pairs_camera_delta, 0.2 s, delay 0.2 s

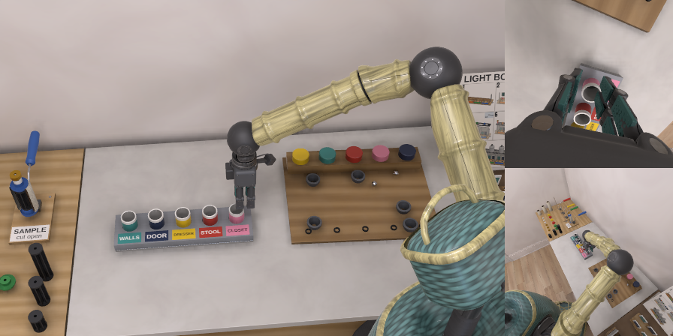R -21 79 1862, -1 66 75, 9 75 -66, 34. Base. Camera 1551, 0 -66 -75

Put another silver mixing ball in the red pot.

position x=+103 y=-13 z=+11 rotation rx=-0.1 ry=+0.3 rz=-0.2 | base forward=+0 left=+0 turn_left=+0.0
